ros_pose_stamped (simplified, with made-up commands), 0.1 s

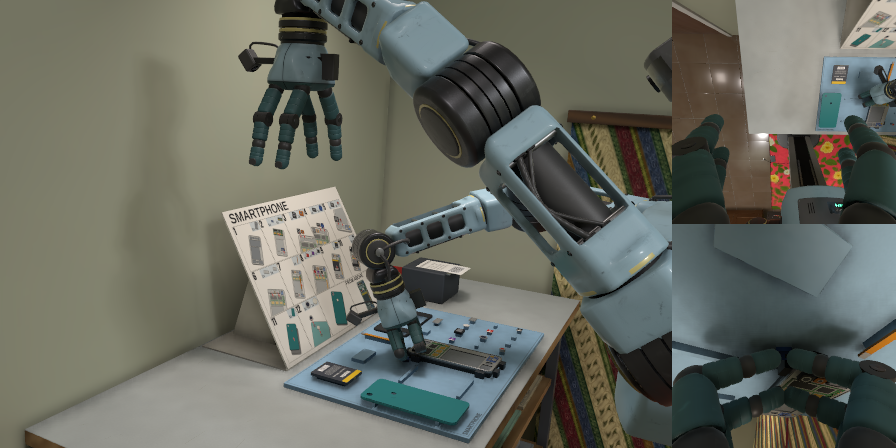R 478 -208 14, -37 -17 -91, 43 -90 0, 4, tips 19 -10 109, 19 10 109, -19 6 107, -19 -6 107. L 522 153 410, 0 0 -100, 0 -100 0, 112, tips 19 66 131, 19 -66 131, -19 -66 131, -19 66 131. Base. Camera 80 869 497, 46 -86 -21, -88 -48 5
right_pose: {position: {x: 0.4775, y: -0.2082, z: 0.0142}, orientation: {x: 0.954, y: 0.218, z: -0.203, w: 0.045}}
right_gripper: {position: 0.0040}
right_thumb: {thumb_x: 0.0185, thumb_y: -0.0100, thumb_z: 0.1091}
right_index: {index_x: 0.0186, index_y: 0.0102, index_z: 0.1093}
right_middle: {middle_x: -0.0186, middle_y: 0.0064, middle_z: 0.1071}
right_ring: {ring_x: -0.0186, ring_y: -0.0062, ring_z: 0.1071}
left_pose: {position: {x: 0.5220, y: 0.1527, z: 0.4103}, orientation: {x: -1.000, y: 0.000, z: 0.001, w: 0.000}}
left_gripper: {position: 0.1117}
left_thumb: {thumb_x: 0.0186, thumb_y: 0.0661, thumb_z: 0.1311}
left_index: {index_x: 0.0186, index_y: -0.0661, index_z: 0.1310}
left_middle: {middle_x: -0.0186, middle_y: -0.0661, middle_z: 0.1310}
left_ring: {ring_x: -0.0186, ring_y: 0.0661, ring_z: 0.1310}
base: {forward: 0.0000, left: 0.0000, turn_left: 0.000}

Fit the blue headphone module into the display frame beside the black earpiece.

right_pose: {position: {x: 0.4772, y: -0.2085, z: 0.0206}, orientation: {x: 0.954, y: 0.218, z: -0.203, w: 0.044}}
right_gripper: {position: 0.0005}
right_thumb: {thumb_x: 0.0185, thumb_y: -0.0066, thumb_z: 0.1072}
right_index: {index_x: 0.0186, index_y: 0.0044, index_z: 0.1054}
right_middle: {middle_x: -0.0186, middle_y: 0.0041, middle_z: 0.1052}
right_ring: {ring_x: -0.0186, ring_y: -0.0039, ring_z: 0.1052}
left_pose: {position: {x: 0.5220, y: 0.1525, z: 0.4103}, orientation: {x: -1.000, y: 0.000, z: 0.002, w: 0.001}}
base: {forward: 0.0002, left: 0.0000, turn_left: 0.000}
